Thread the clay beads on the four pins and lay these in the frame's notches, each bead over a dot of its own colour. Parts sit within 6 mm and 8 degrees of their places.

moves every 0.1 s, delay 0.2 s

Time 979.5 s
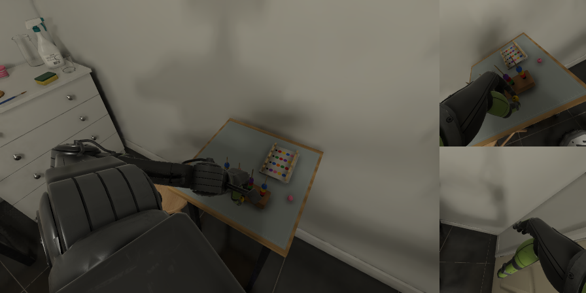C547 R628563247499600499579501562096t515488623i521606624m504606625r487607622l472604602e613552166 L517643336513599491443500418005t515467624i515439626m507456568r490459560l478460555e420589330 E551546

L500492501500518500500e501455520
L500492501500518499500e504450520
L500492501499518500500e506458515
L501490500499516500500e501479505
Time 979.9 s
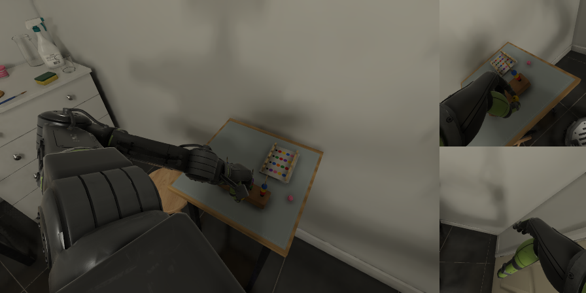C547 R628563247499600499579501562096t515488623i521606624m504606625r487607622l472604602e613552166 L517640336510599489425500434005t515467624i515439626m507456568r490459560l478460555e420575337 E551546

L502483502500510499500
L502475504500505499500
L505463510
L508458516
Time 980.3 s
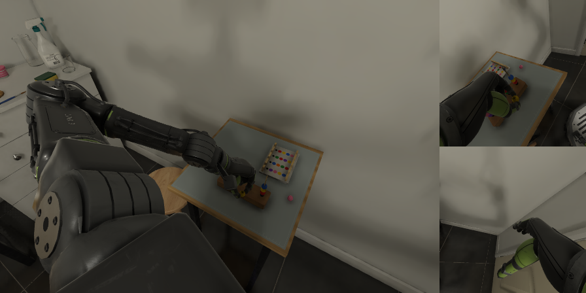C547 R628563247499600499579501562096t515488623i521606624m504606625r487607622l472604602e612552166 L518634337507599486412500453005t515467624i515439626m507456568r490459560l478460555e419566338 E551546

L511464524
L514476529
L512494525
L508507518
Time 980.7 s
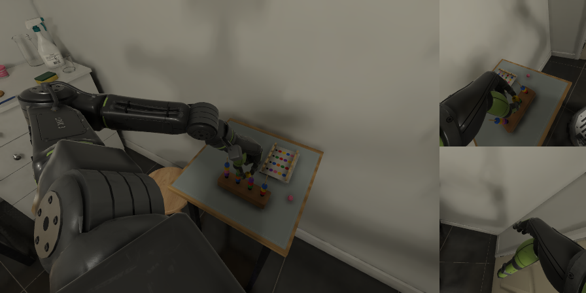C547 R628563247499600499579501562096t515488623i521606624m504606625r487607622l472604602e613552166 L522619346507599486411500454005t515467624i515439626m507456568r490459560l478460555e422562341 E551546

L503508509
hold
hold
hold
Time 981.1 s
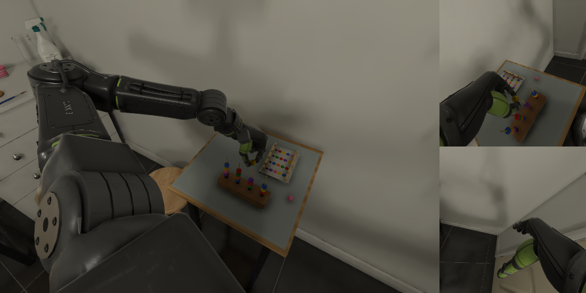C547 R628563247499600499579501562096t515488623i521606624m504606625r487607622l472604602e612552165 L525621352507599486411500454005t515467624i515439626m507456568r490459560l478460555e425557344 E551546

hold
hold
L500500499
L500500498
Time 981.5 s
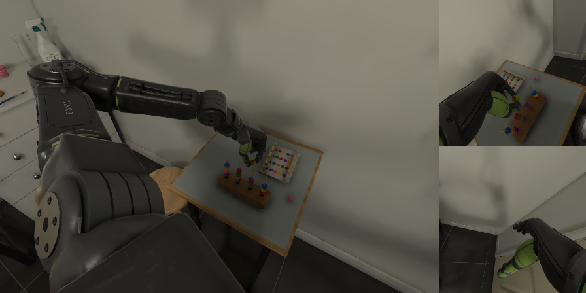C547 R628563247499600499579501562096t515488623i521606624m504606625r487607622l472604602e612552166 L525620352507599486411500454005t515467624i515439626m507456568r490459560l478460555e425557344 E551546

L500499498
hold
hold
L500500496502500499500
L501501493503500499500
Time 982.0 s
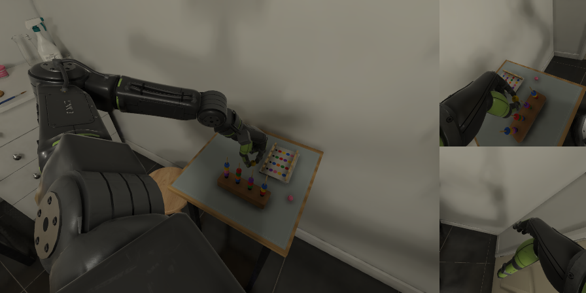C547 R628563247499600499579501562096t515488623i521606624m504606625r487607622l472604602e613552166 L526621352507599486411500454005t515467624i515439626m507456568r490459560l478460555e426557344 E551546

L501502493502500499500
L500502497
L499503499
L499504499
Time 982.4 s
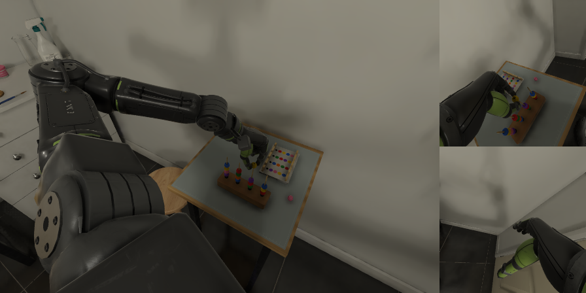C547 R628563247499600499579501562096t515488623i521606624m504606625r487607622l472604602e613552166 L526622350509599488411502454005t515467624i515439626m507456568r490459560l478460555e426557344 E551546

L499505499
L500507499
L500514500
L500520500
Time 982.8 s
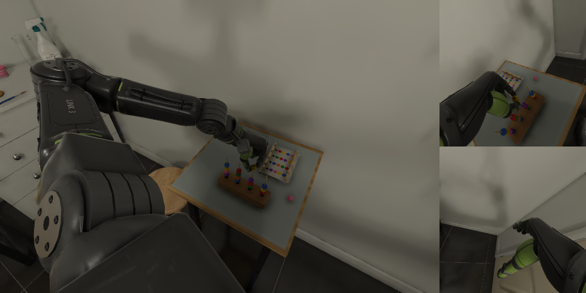C547 R628563247499600499579501562096t515488623i521606624m504606625r487607622l472604602e613552166 L526624350509599489411502454005t515467624i515439626m507456568r490459560l478460555e427556345 E551546

L499521499
L499518499e513491507
L499511499e509493505
Le503496502
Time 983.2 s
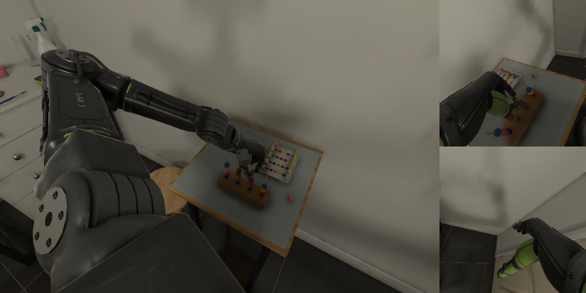C547 R628563247499600499579501562096t515488623i521606624m504606625r487607622l472604602e612552166 L526633350509599488411502454005t515467624i515439626m507456568r490459560l478460555e432552348 E551546

hold
hold
Lt500498500i501504499
L499497499t500499500i500501500
